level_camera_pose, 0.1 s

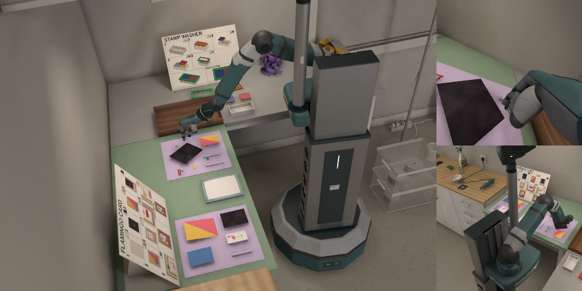R -276 1315 1534, -28 94 -20, -96 -25 14, 0, tips 21 44 80, 18 48 125, 7 44 75. Base. Camera 1360, -6 67 74, 100 9 0
R431829633472594480404475514000t500500500i500500500m500500500 B500500500

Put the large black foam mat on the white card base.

R433828629466587464408478533000i499500500
